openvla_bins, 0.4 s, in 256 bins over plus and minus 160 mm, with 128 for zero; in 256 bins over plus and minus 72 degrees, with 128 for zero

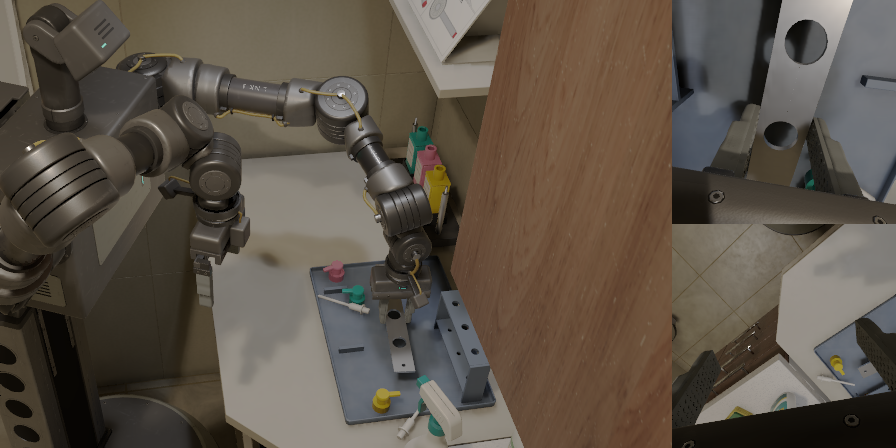R -179 74 1333, -6 74 67, 24 -64 73, 110. L 118 182 1704, -6 74 67, -99 2 -11, 39. Base. Camera 1327, 6 -74 -67

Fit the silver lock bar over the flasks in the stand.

128 128 128 128 128 128 255 145 48 148 129 131 121 0 128 128 128
